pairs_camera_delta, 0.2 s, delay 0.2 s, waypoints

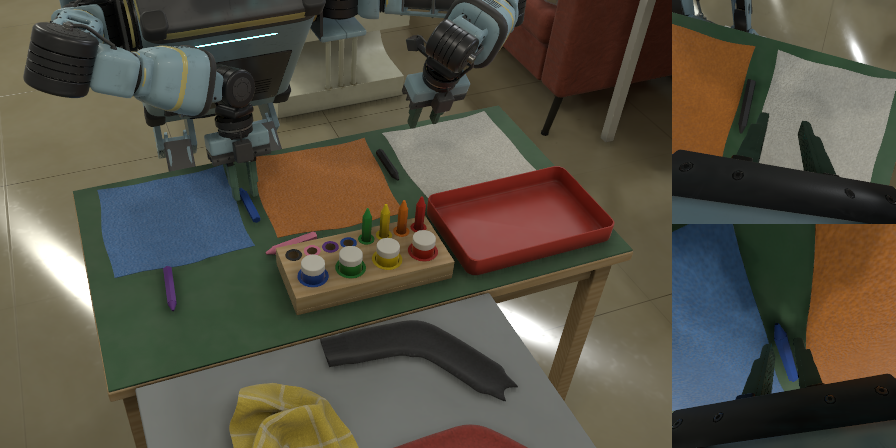R -174 -63 1492, 8 88 47, 92 -24 30, 24. L 171 -205 1528, -14 49 86, 94 -22 27, 37. Base. Camera 1731, 1 -75 -67

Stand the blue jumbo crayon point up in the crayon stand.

R: position x=+0 y=+3 z=+3 rotation rx=-0.8 ry=+0.4 rz=-0.4 | L: position x=+0 y=-1 z=+0 | base forward=+0 left=+0 turn_left=+0.0
